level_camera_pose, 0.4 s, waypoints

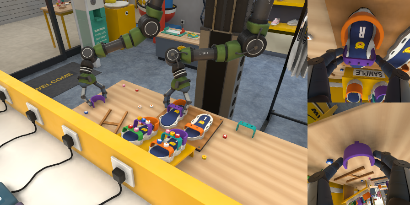R -322 659 984, 35 90 -27, 72 -8 69, 68, tips 0 -44 145, 12 41 146, -12 42 146. L 82 629 853, -21 94 -27, 80 1 -60, 71, tips 0 45 146, 12 -43 147, -12 -43 147. Base. Camera 691, -2 57 82, 100 3 0
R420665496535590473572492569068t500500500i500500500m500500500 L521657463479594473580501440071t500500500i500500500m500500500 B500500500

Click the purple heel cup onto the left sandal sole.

R420665496535590473572492569051t500510499i500493499m500493499 L521657463479594473580501440057t500488499i500510499m500510499
